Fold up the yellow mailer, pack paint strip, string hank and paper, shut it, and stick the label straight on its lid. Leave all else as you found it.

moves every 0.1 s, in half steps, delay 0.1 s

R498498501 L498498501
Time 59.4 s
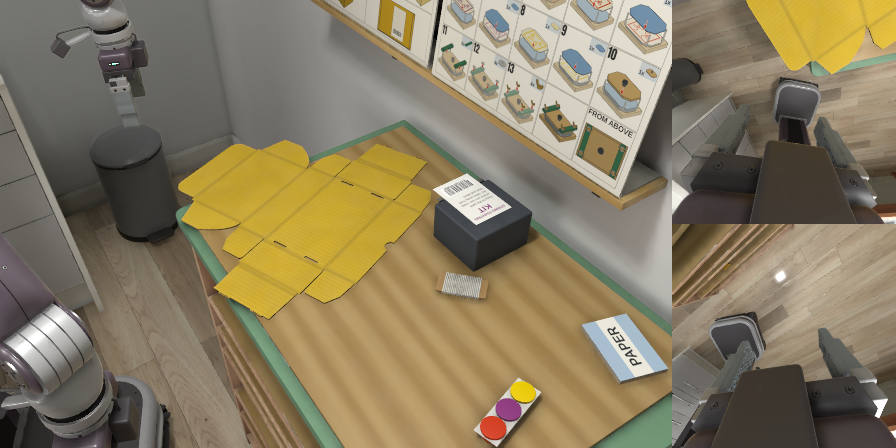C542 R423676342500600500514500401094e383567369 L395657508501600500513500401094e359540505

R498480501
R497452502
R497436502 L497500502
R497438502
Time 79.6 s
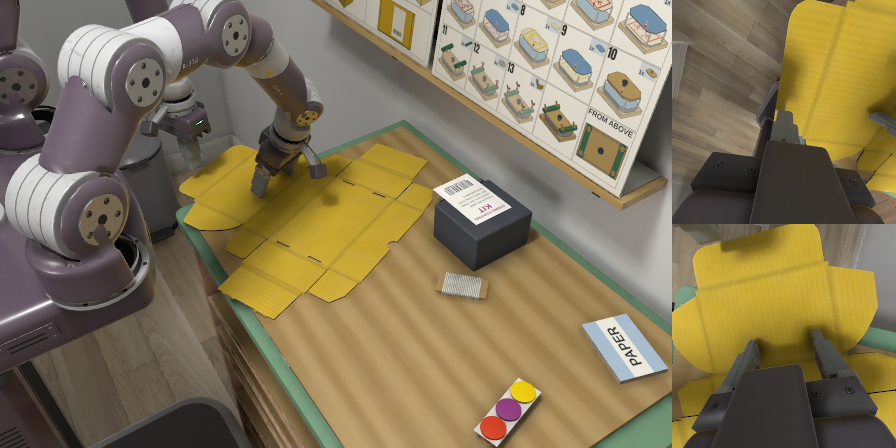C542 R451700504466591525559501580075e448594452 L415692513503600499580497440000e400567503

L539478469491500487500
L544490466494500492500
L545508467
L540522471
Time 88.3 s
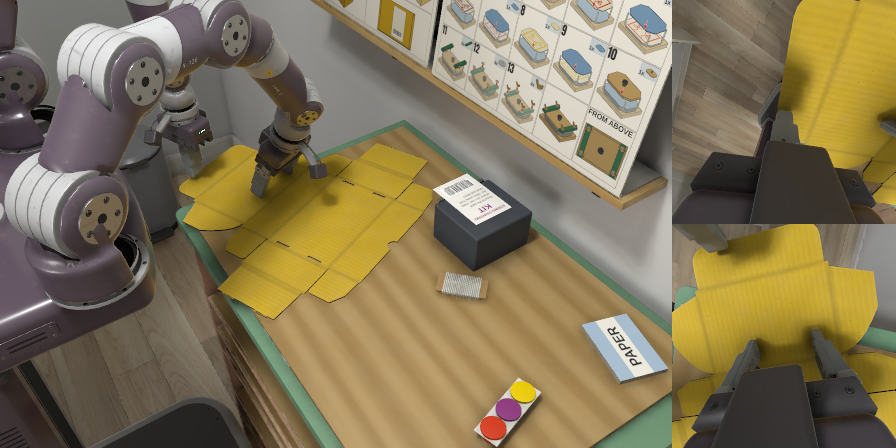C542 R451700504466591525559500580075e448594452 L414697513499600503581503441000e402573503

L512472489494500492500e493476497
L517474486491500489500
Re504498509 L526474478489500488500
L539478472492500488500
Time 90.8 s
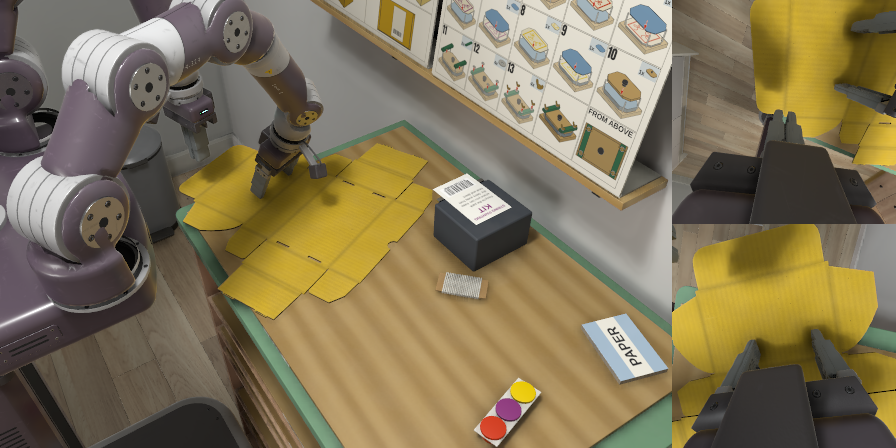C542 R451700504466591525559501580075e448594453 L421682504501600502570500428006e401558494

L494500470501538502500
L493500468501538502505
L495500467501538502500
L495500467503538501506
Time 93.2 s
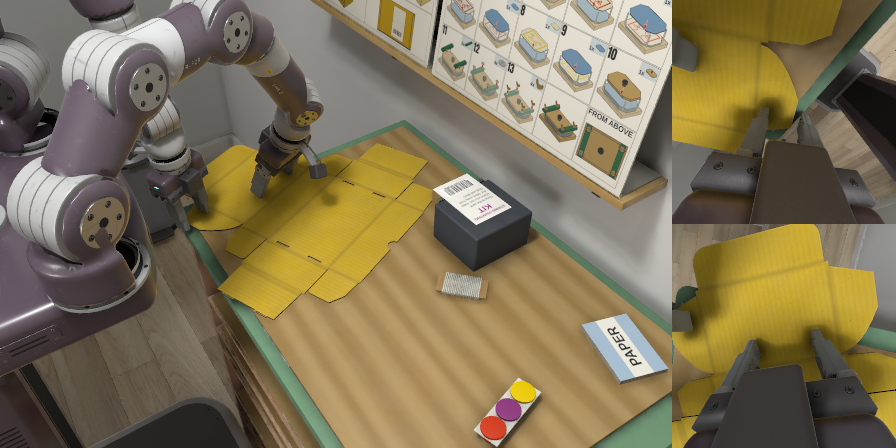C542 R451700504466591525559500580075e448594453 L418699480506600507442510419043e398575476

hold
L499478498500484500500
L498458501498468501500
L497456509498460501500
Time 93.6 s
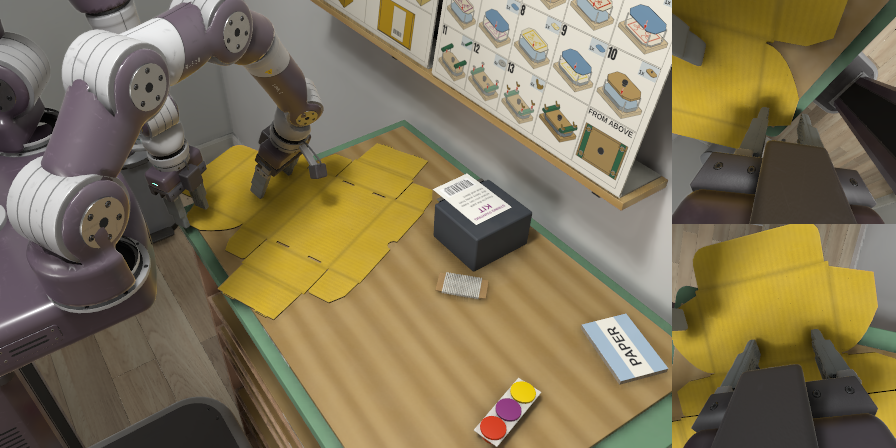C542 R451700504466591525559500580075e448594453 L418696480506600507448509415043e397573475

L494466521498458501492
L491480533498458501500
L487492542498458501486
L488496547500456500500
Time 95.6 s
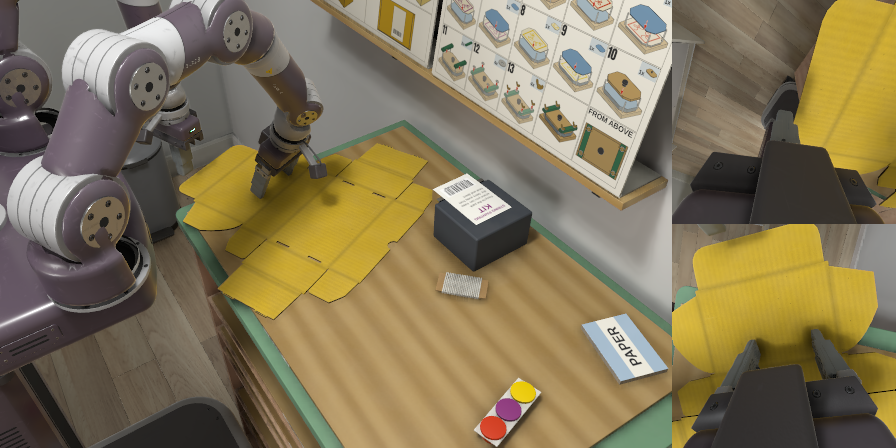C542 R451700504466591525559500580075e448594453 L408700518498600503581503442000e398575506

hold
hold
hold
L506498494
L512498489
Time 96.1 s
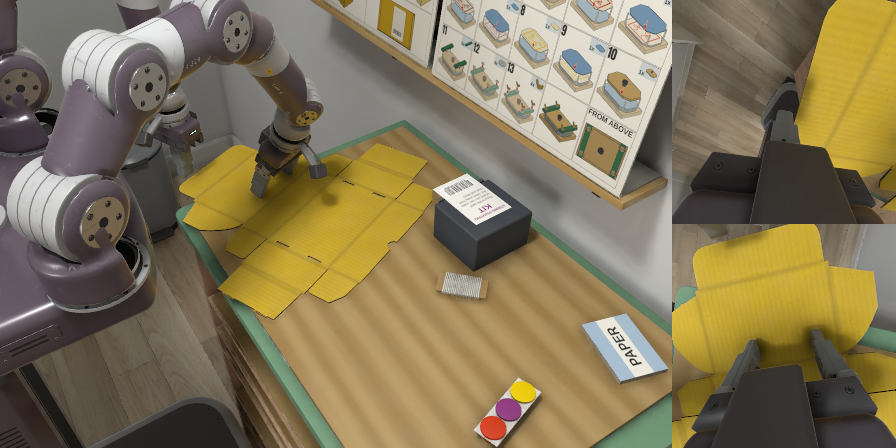C542 R451700504466591525559501580075e448594453 L408701518498600503581503442000e398576506

L516500487
L514500488
hold
hold
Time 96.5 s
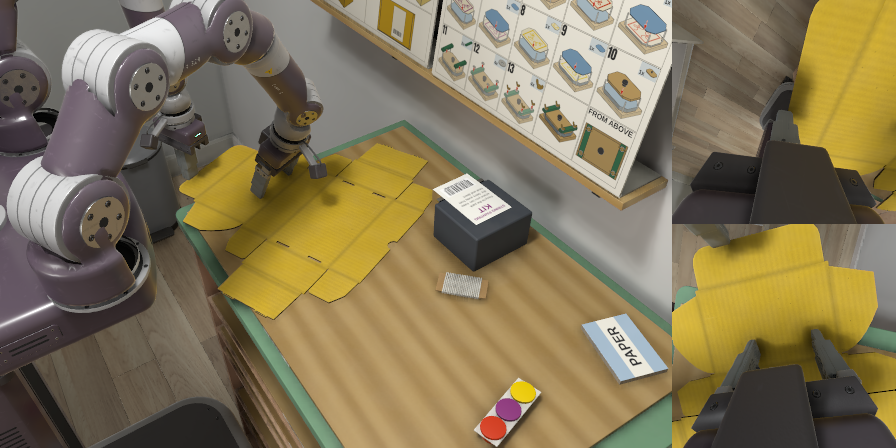C542 R451700504466591525559501580075e448594453 L411701515498600503581503442000e400576504

hold
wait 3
L500500500
hold
hold
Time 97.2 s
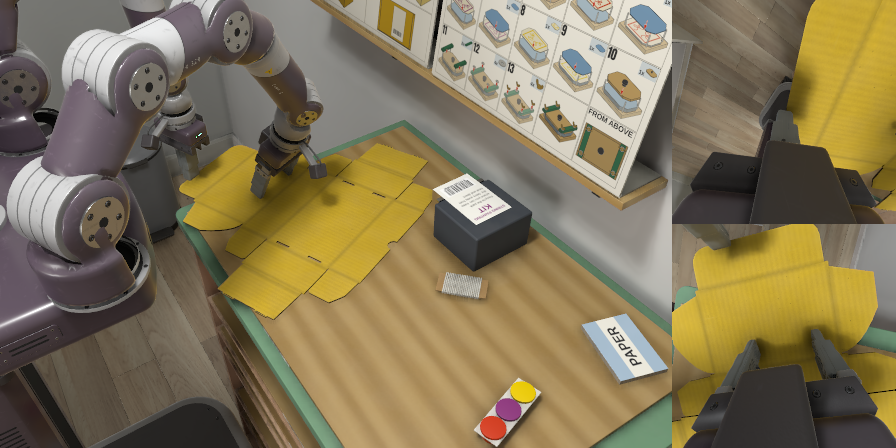C542 R451700504466591525559500580075e448594453 L411701515498600503581503442000e400576504

hold
L502496496
L507494493
L509492492
L509492492
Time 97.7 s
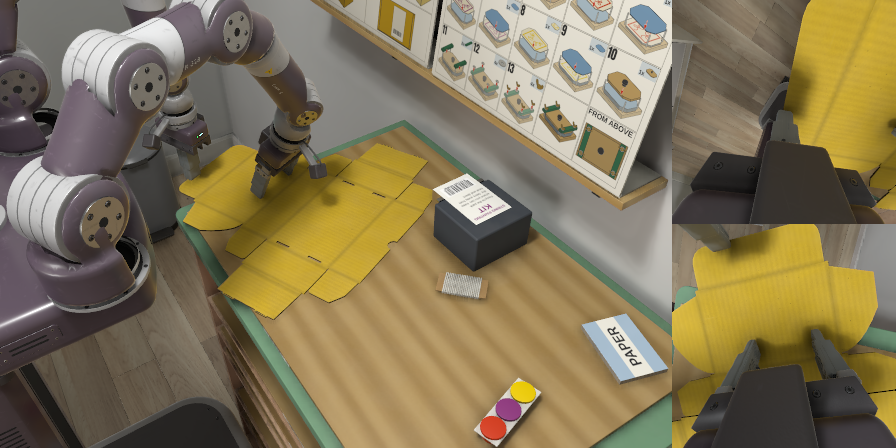C542 R451700504466591525559501580075e448594452 L412700514498600503581503442000e400575503

L508490494
L508488494
L506482494499500498500
L507474493497500495500
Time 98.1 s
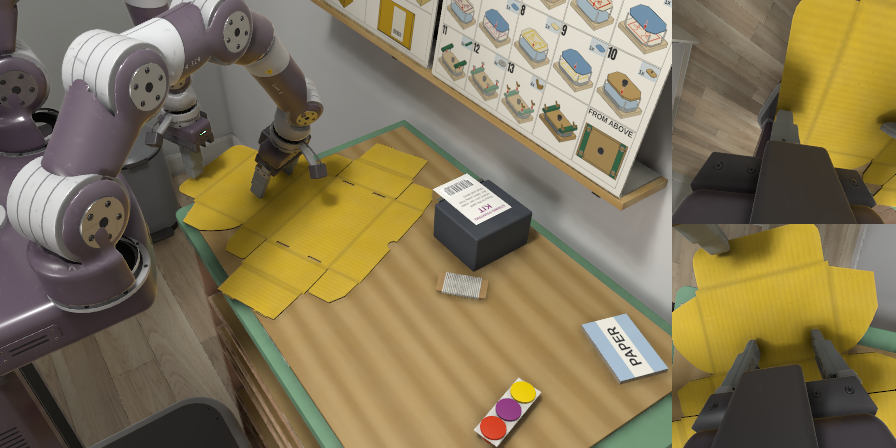C542 R451700504466591525559501580075e448594453 L414698513498600503581503442000e401574502

L511468488492500491500
L521468481489500488500
L534470475491500487500
L542476469492500488500
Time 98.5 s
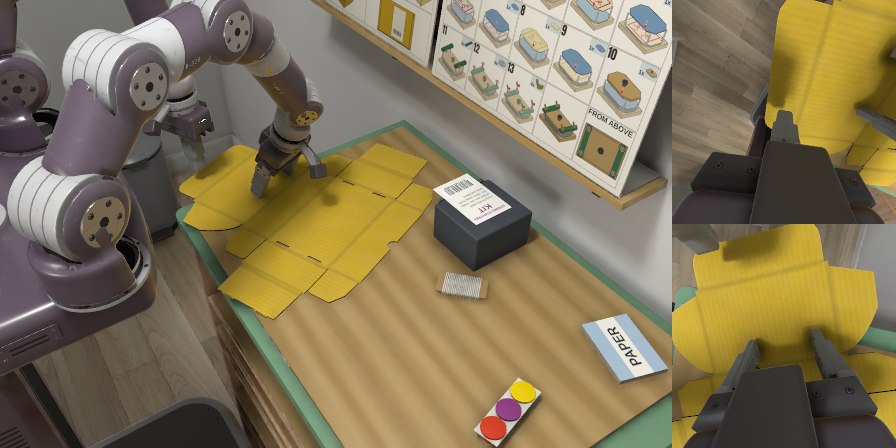C542 R451700504466591525559501580075e448593452 L418692510506600498581494442000e399568501

L545496467
L545516467
L537530473
L524536482
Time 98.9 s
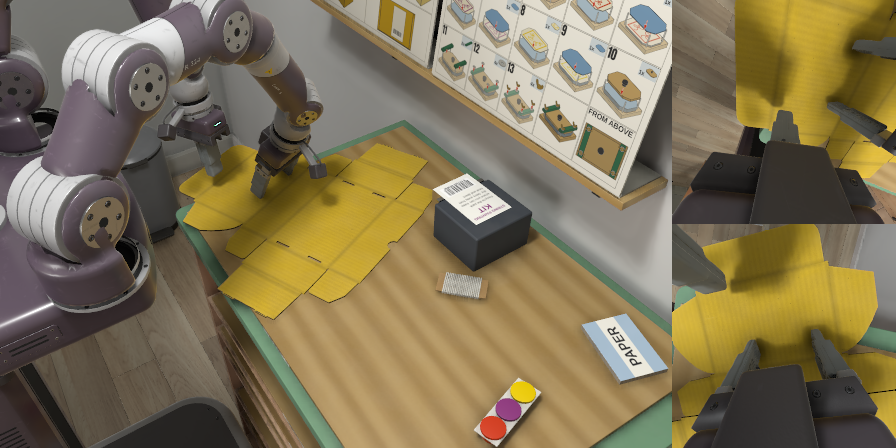C542 R451700504466591525559501580075e448594453 L428692503509599495581490442000e401569496

L511532491
L504522495
L502510499
hold
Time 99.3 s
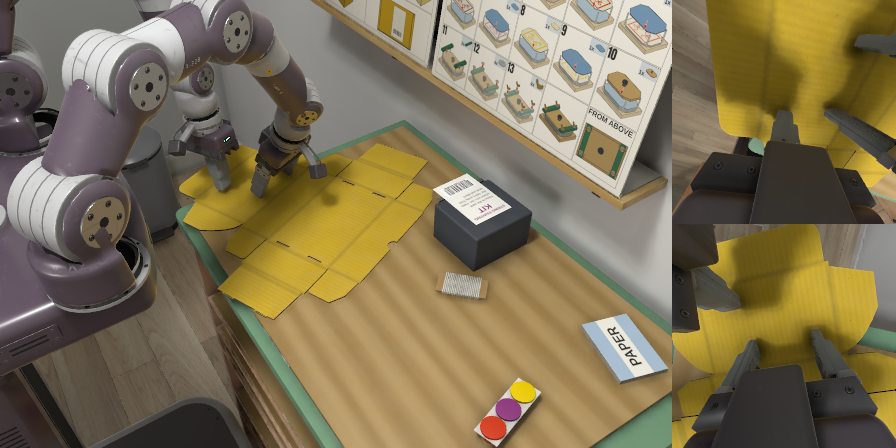C542 R451700504466591525559500580075e448593453 L430698502509599495581490442000e405575495

hold
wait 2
L499496498
L491476504501500502500e488480496
L481452511503502505500
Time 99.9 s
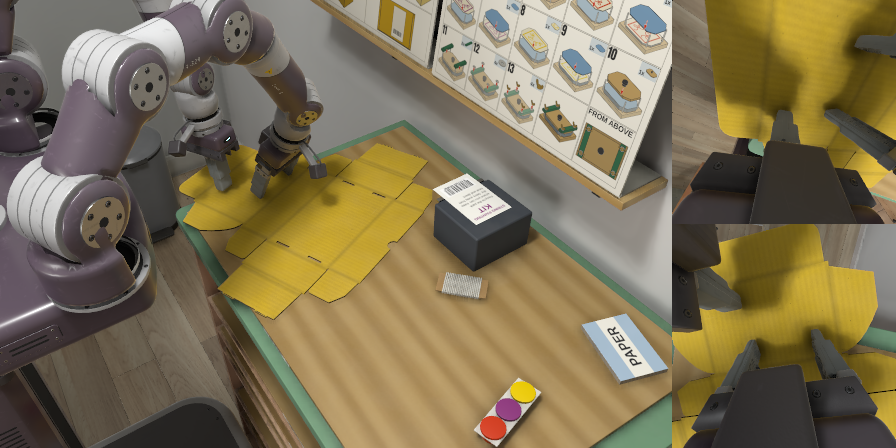C542 R451700504466591525559501580075e448593453 L430698502509599495581490442000e404573495

L467434519506500508500
L456426524509502513510
L465444512509514511508
L480474492506526506500
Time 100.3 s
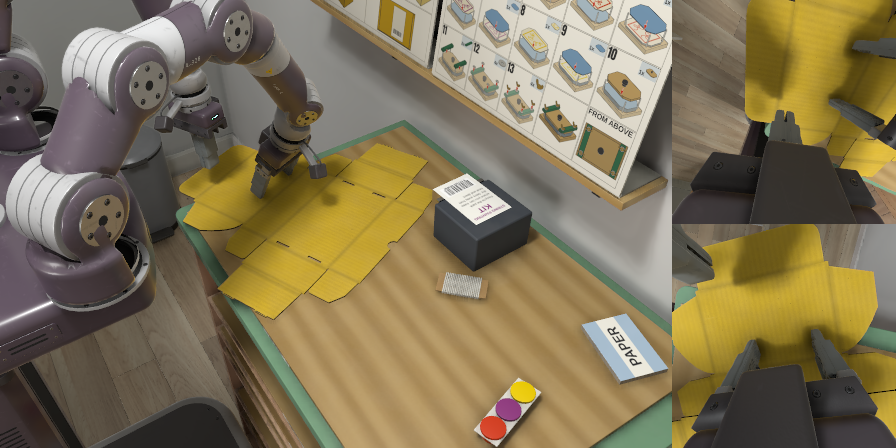C542 R450700504466591525559501580075e448593453 L423683506503600500580497440010e399560494

L489490476503534505503
L493498471502538503510
L494500470503540501500
L493500468503538501505
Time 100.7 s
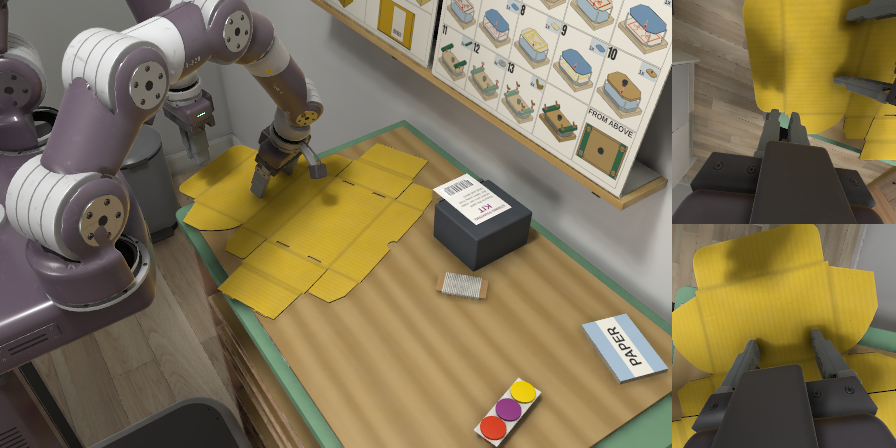C542 R450700504466591525559501580075e448593453 L421682501501600502561501421016e399559490

L495500467501538502500
L495500467501538502506
L494500470501538502500
L494500470503538501505
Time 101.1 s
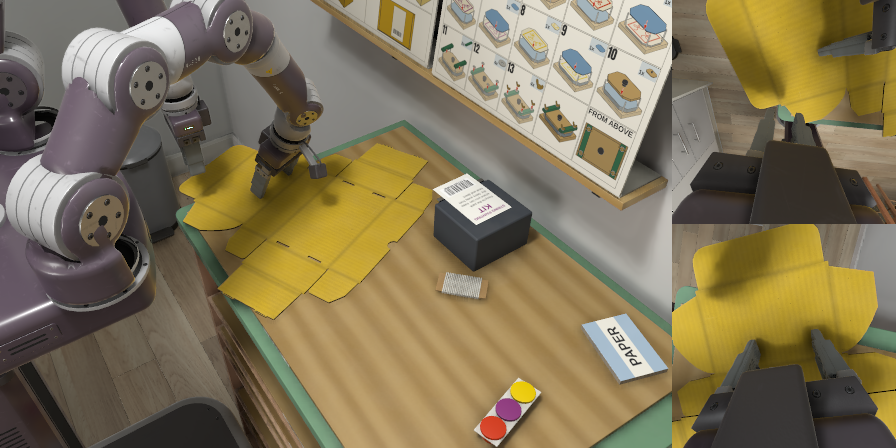C542 R450700504466591525559501580075e448593453 L420682495501600504539503408027e399558486

L496500469502538499500
L496500469500538500506
L496502472501538502500
L495506474501538502505
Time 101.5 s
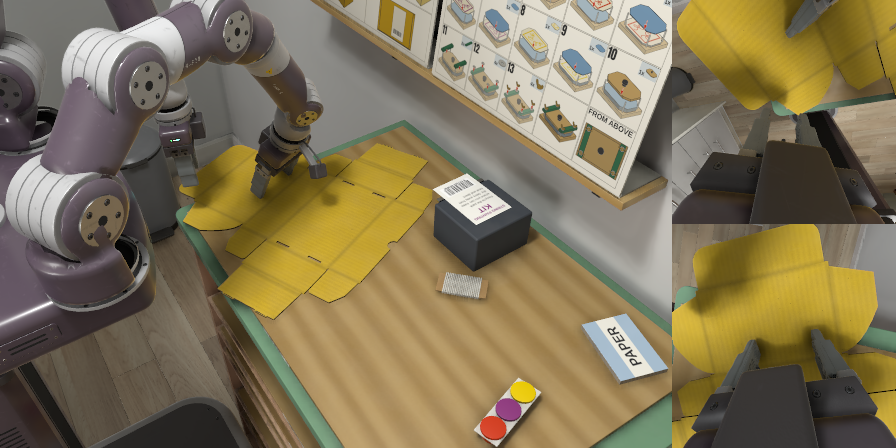C542 R450700504466591525559501580075e448593453 L419682488502600505507505400038e398558481

L496508479501536502500
L497510481503536501500
L496516479502538499500
L497526478502538499500
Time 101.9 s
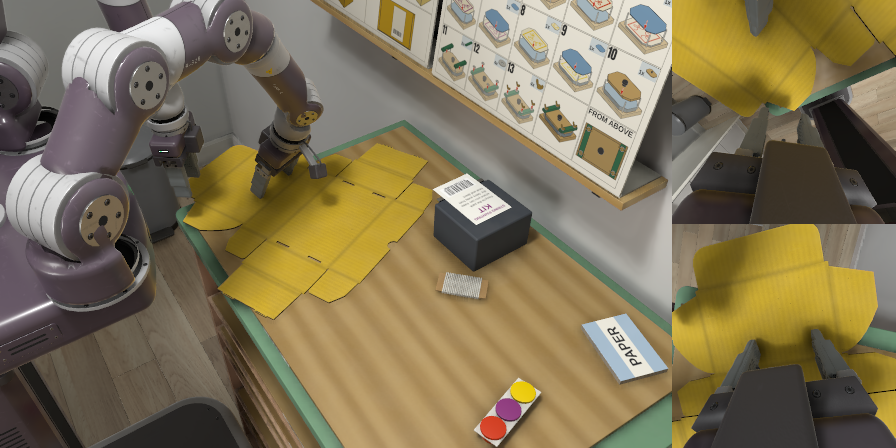C542 R450700504466591525559501580075e448593453 L418684484502600507483507402043e398560478

L497536485502538499500
L497544492502538499500
L498546497500536500500
L499542498500532500500
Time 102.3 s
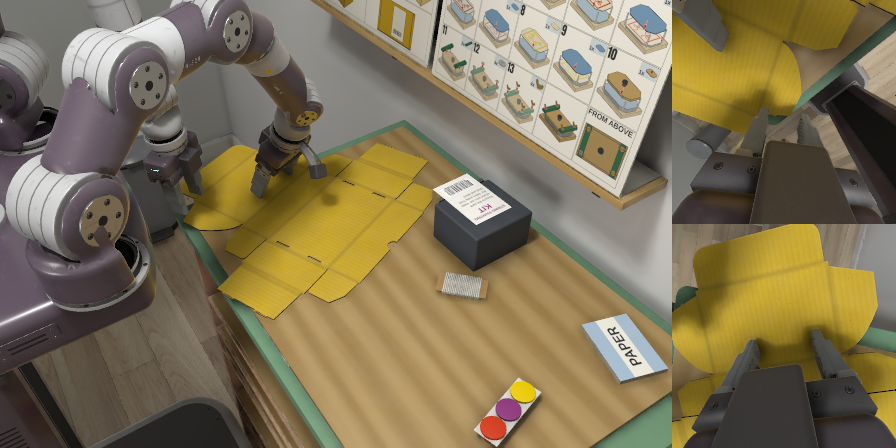C542 R450700504466591525559500580075e448593453 L418692480505600507455509411043e397567476

L499532498502520499500
L499520498
L500510500
L500502500
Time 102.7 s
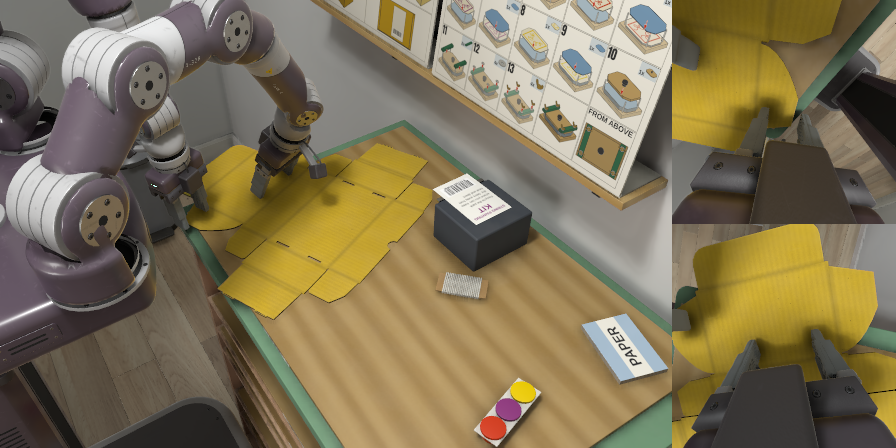C542 R450700504466591525559500580075e448593453 L418699480506600507441509419043e397575476

hold
hold
R498510497 L500502500
L500506500
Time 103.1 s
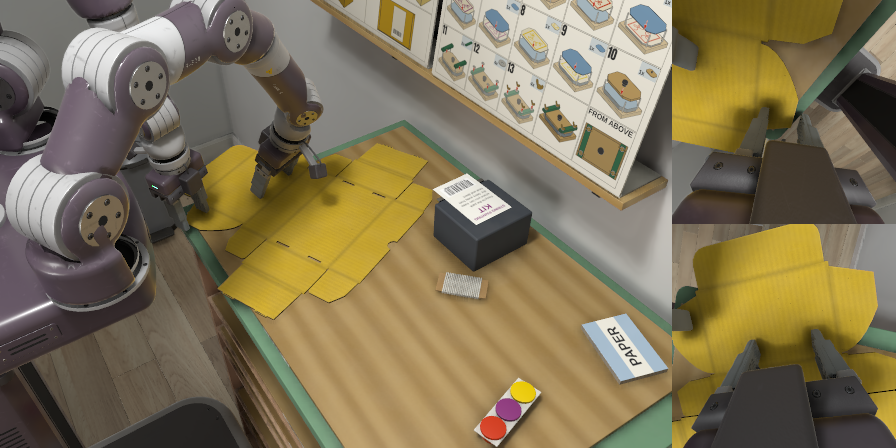C542 R450700504466591525559500580075e448593453 L418700480506600507442509419043e397575476

R498512497
hold
L499500498
hold
L500500500
L500502500
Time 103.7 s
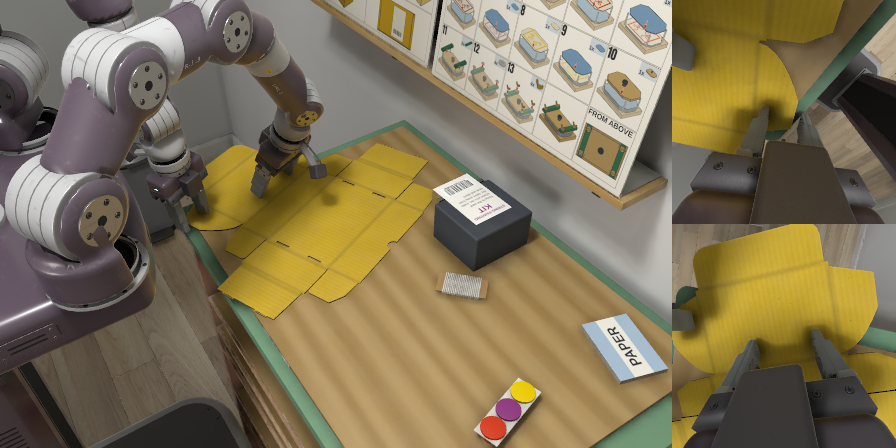C542 R450700504466591525559500580075e448594453 L418701480506600507442509419043e397576476

L500504500
hold
hold
L506500506
L509500511
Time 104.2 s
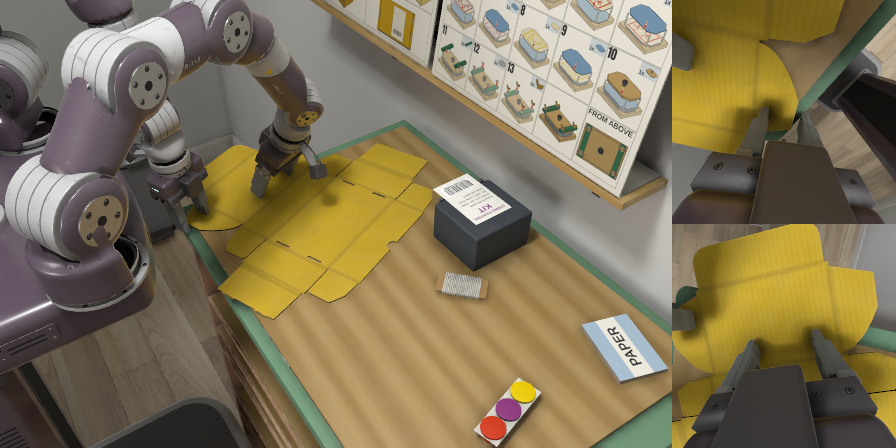C542 R450700504466591525559500580075e448594453 L418701480506600507442510419043e397577476

L512500514
L512500514
L508500509
hold
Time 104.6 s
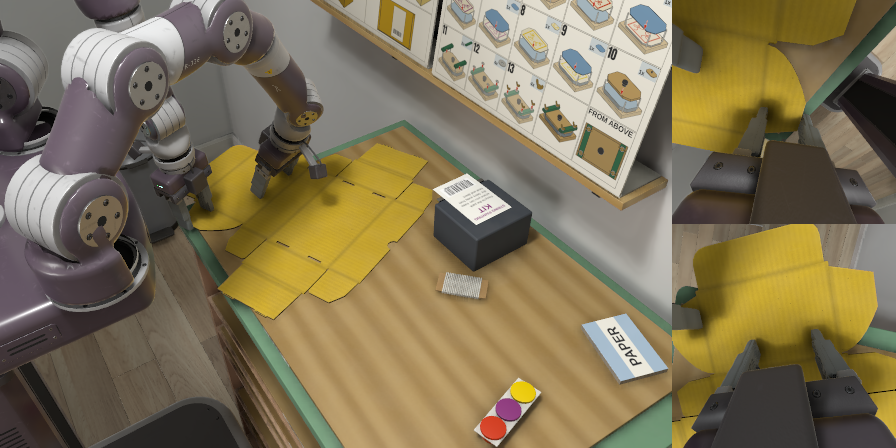C542 R451700504466591525560500580075e448594453 L419701483506600507442509419046e400576478

hold
L507492507
L508484509
L511476509
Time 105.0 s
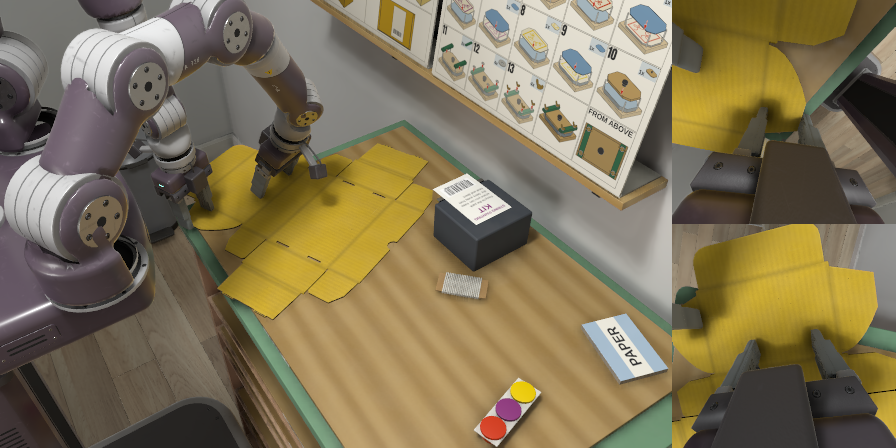C542 R451700504466591525560500580075e448594453 L419701483505600506442508419046e400576478

L512472511501500497497
L517468518
L524464525
R496512498500500500503 L532468537
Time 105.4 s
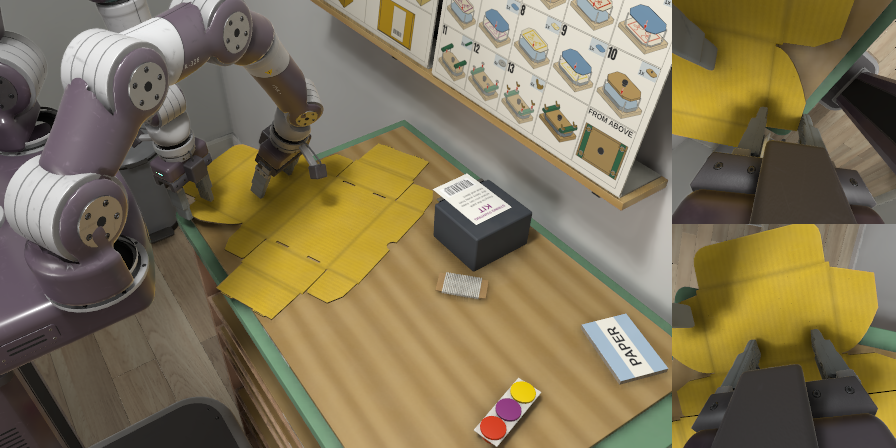C542 R451700504466591525560500580074e448594453 L420695484505600505441507419047e402570480

R496512498500500500503 L539480548503498498487
R495512496 L542498552501498502500
L538512549499500503494
L531526539502500499500
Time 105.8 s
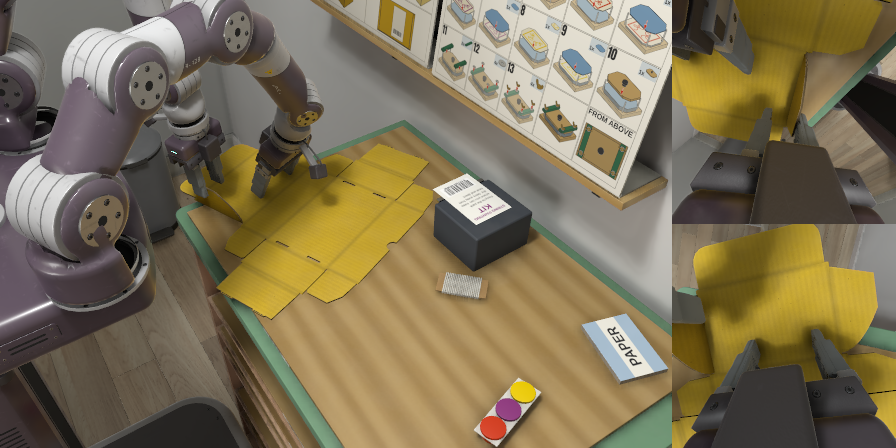C542 R451700504466591525560500580076e448594453 L427691493505600505442507419034e409566486

L521536527506500494500
R495512496499498498500 L510530515
L503518505503500498500
L501508502
